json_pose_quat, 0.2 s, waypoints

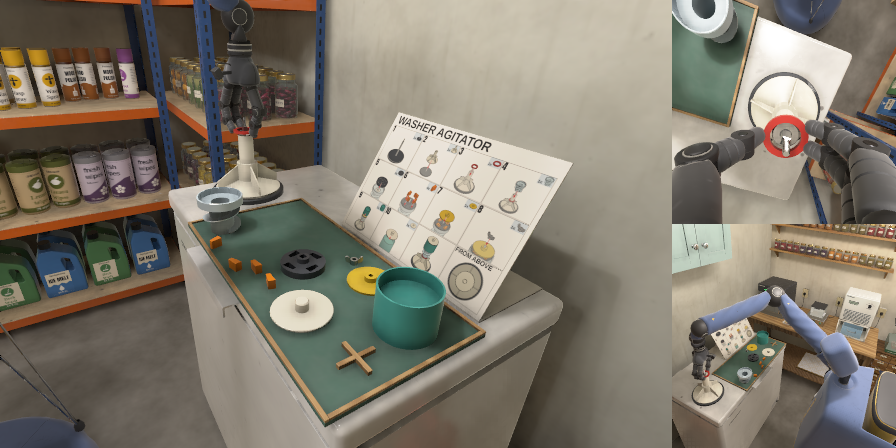R 801 114 189, 0 1 -100, -31 95 1, 50, tips 0 -36 176, 15 36 178, -15 37 178. Base. Camera 462 -924 453, 47 76 -46, 86 -51 4
{"arm": {"position": [0.801, 0.114, 0.189], "rotation": [0.002, -0.159, 0.987, 0.004], "gripper": 0.050, "thumb": [0.000, -0.036, 0.176], "index": [0.015, 0.036, 0.178], "middle": [-0.015, 0.037, 0.178]}, "base": [0.000, 0.000, 0.000]}

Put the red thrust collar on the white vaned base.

{"arm": {"position": [0.802, 0.114, 0.184], "gripper": 0.035, "thumb": [0.000, -0.022, 0.173], "index": [0.015, 0.025, 0.175], "middle": [-0.015, 0.025, 0.175]}}
